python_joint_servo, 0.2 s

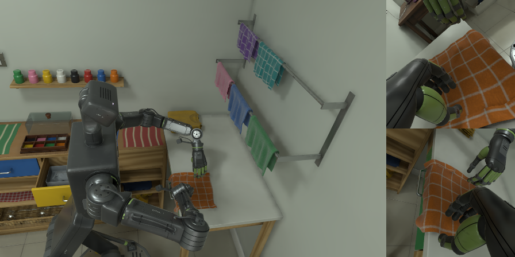R joints 83 31 -115 115 43 -35 43, 376 4 246, 3 2 -100, 43 90 3, 33, tips 15 23 125, 21 71 126, 4 71 125, -13 71 122, -28 73 110. L joints 58 40 -68 72 104 -69 -74, 497 185 230, 0 -1 -100, 5 100 -1, 30, tips 15 -24 124, 21 -69 125, 4 -69 125, -13 -70 122, -27 -71 109. Torso joints 471. Base. Camera 104 -857 1383, 25 76 -60, 96 -25 10
right.servo_j([1.450, 0.546, -2.002, 2.005, 0.754, -0.604, 0.744])
right.gripper.move(0.033)
right.move_thumb(0.015, 0.023, 0.125)
right.move_index(0.021, 0.071, 0.126)
right.move_middle(0.004, 0.071, 0.125)
right.move_ring(-0.013, 0.071, 0.122)
right.move_little(-0.028, 0.073, 0.110)
left.servo_j([1.008, 0.705, -1.189, 1.251, 1.810, -1.201, -1.297])
left.gripper.move(0.030)
left.move_thumb(0.015, -0.024, 0.124)
left.move_index(0.021, -0.069, 0.125)
left.move_middle(0.004, -0.069, 0.125)
left.move_ring(-0.013, -0.070, 0.122)
left.move_little(-0.027, -0.071, 0.109)
torso.move(0.471)
base.move(0.000, 0.000, 0.000)

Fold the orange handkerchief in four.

right.servo_j([1.453, 0.548, -2.003, 2.009, 0.758, -0.605, 0.743])
left.servo_j([1.007, 0.710, -1.189, 1.262, 1.809, -1.198, -1.292])
left.move_little(-0.028, -0.071, 0.109)
base.move(0.029, 0.000, 0.000)
